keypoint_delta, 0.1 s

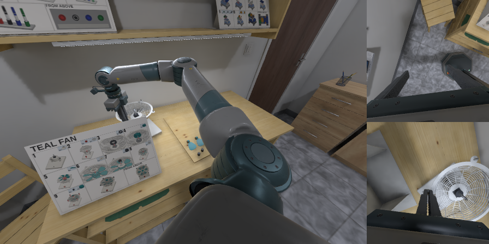R -328 451 538, 1 100 2, 9 -2 100, 5. L -568 221 -341, 0 100 0, 56 0 83, 128. Base. Head -56 40. Camera 606, 0 64 76, 100 0 0

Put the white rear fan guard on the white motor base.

R500500500500500489502499511 L500500500 B500500500
